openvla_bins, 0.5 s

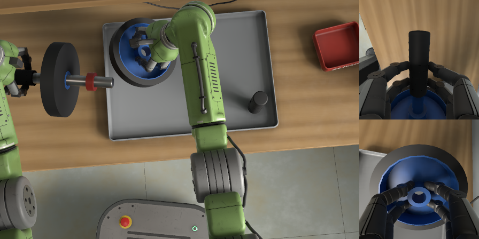R -86 -167 1218, -45 10 89, -22 -98 0, 16, tips 20 -15 145, 18 17 145, -18 17 145, -18 -17 145. L -371 -100 1134, 4 17 98, 9 -98 17, 28, tips 18 21 146, 18 -23 146, -18 -23 146, -18 21 145. Camera 1284, -2 -17 -99

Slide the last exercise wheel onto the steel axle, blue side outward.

127 113 100 134 53 140 1 128 128 128 128 128 128 129 128 127 129 127 129 128 128 128 128 128 128 27 128 128 128 128 128 128 128 128 128 128 128 128
